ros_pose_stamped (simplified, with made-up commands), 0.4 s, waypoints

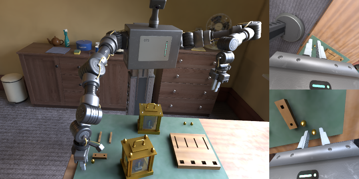R 643 -466 31, 0 0 -100, 98 -22 0, 34. L 380 340 238, 0 0 -100, 99 17 0, 14. Base. Camera 1220 -407 765, -84 22 -50, 22 97 7
right_pose: {position: {x: 0.6435, y: -0.4655, z: 0.0311}, orientation: {x: -0.780, y: -0.625, z: -0.001, w: 0.000}}
right_gripper: {position: 0.0339}
left_pose: {position: {x: 0.3803, y: 0.3402, z: 0.2377}, orientation: {x: -0.644, y: -0.765, z: 0.001, w: 0.000}}
left_gripper: {position: 0.0141}
base: {forward: 0.0000, left: 0.0000, turn_left: 0.000}

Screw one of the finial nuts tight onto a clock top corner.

right_pose: {position: {x: 0.6431, y: -0.4656, z: 0.0311}, orientation: {x: -0.781, y: -0.624, z: -0.001, w: 0.000}}
right_gripper: {position: 0.0000}
left_pose: {position: {x: 0.3800, y: 0.3403, z: 0.2378}, orientation: {x: -0.644, y: -0.765, z: 0.001, w: 0.000}}
